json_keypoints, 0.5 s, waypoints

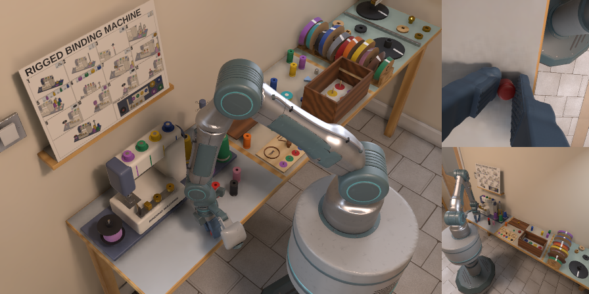R 275 295 15, -11 -16 -98, -99 -11 13, 18. Base. Camera -449 733 1341, 57 -36 -74, -53 -85 0
{"arm": {"points": [288.9, 314.0, 132.4, 293.9, 297.0, 12.2, 256.4, 292.9, 17.2]}, "base": [0.0, 0.0, 0.000]}

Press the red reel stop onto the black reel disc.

{"arm": {"points": [304.7, 368.3, 193.2, 307.8, 351.2, 73.7, 281.6, 342.8, 77.4]}, "base": [0.0, 0.1, 0.000]}
